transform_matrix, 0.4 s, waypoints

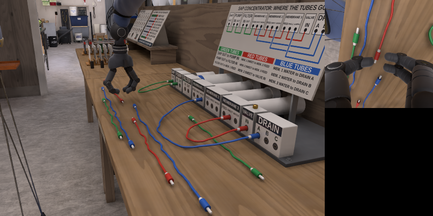R 600 -154 43, -1 0 -100, 100 2 -1, 23, tips 0 -23 158, 15 22 160, -15 22 160. Base. Camera 63 -1278 391, 53 79 -32, 83 -56 0
matrix: -0.021 1.000 -0.005 0.600 1.000 0.021 -0.001 -0.154 -0.001 -0.005 -1.000 0.043; gripper: 0.023; thumb: 0.000 -0.023 0.158; index: 0.015 0.022 0.160; middle: -0.015 0.022 0.160
base: 0.000 0.000 0.000

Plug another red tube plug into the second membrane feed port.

matrix: 0.000 1.000 0.000 0.599 1.000 0.000 -0.001 -0.144 -0.001 0.000 -1.000 0.004; thumb: 0.000 -0.023 0.159; index: 0.015 0.023 0.160
